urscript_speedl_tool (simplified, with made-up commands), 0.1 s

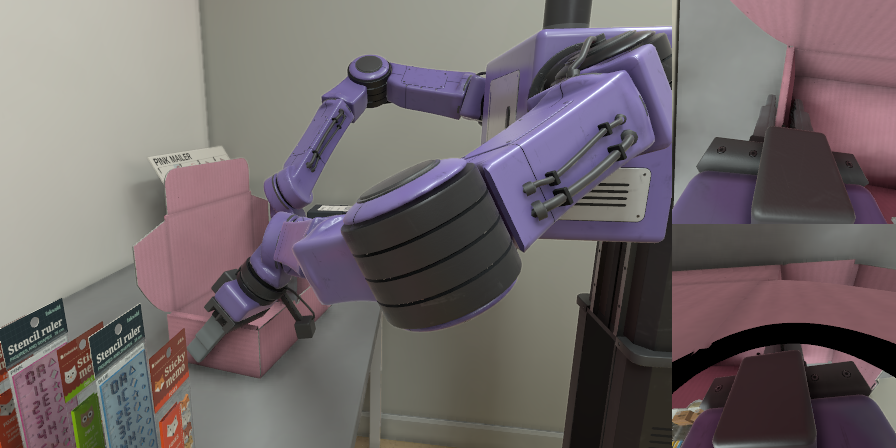R -89 343 832, -1 100 0, 23 0 97, 6. L -192 325 606, -64 76 10, 35 17 92, 24. Base. Camera 358, 0 23 97, 100 1 0

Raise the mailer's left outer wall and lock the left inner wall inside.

right: speedl(in_tool([0.000, 0.000, 0.000, 0.00, 0.00, 0.00]), a=5)
right: rq_move(255)
left: speedl(in_tool([0.000, 0.005, -0.003, -0.16, 0.01, -0.09]), a=5)
left: rq_move(196)
set_base([0.000, 0.000, 0.00])
